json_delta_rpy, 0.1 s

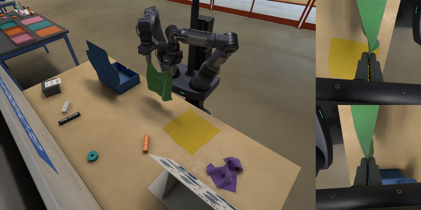R 399 -52 1091, -1 0 -100, 100 -5 -1, 2. L 410 143 1090, 0 1 -100, -100 5 0, 2. Base. Camera 1095 649 1675, -52 -49 -70, -64 77 -6

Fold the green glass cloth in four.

{"right": {"position": {"x": 1.4, "y": 0.2, "z": -0.4}, "grip": 0.05}, "left": {"position": {"x": 1.4, "y": 0.0, "z": -0.4}, "grip": 0.00}}
